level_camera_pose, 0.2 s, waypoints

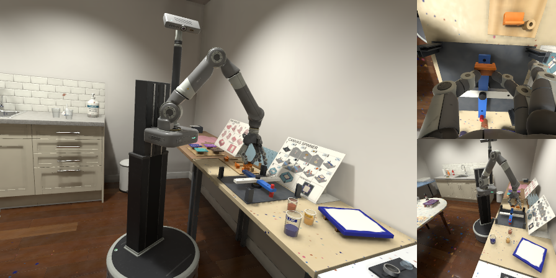R 291 392 1367, 0 100 0, 92 0 38, 23, tips 0 -25 176, 30 96 176, 0 22 178, -30 97 176. Base. Camera 516, 2 20 98, 99 -10 0
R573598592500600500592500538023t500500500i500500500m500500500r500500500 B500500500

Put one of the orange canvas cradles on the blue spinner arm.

R574599586500600500592500539009t500514494m500478490
